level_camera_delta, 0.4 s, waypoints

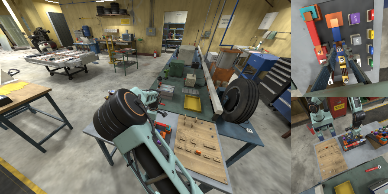R 48 600 453, 0 100 0, -29 0 -96, 22. Base. Camera 691, 0 59 81, 100 0 0

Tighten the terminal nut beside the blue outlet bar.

R500499500500393500500 B500500500
